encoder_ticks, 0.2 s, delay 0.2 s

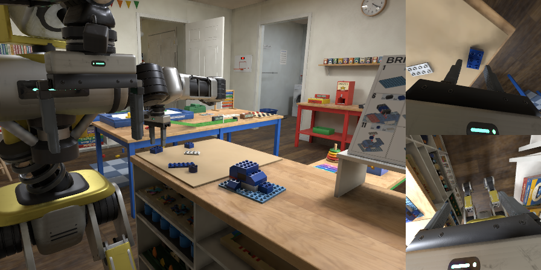R joints 109 11 -78 112 -67 97 -76, 278 20 1049, 0 0 -100, 0 -100 0, 110. L joints 114 101 72 97 -85 -85 -91, -301 443 850, 0 0 -100, -96 -29 0, 51. Torso joints 360. Base. Camera 676 -103 1144, -75 61 -23, 63 78 1
3285,2176,1164,3317,1288,3156,1181,110,3349,3199,2868,3151,1084,1083,1013,51,360,0,0,2048

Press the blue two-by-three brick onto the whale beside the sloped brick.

3285,2176,1164,3317,1288,3156,1181,110,3364,3203,2878,3150,1092,1108,1015,51,360,0,0,2048
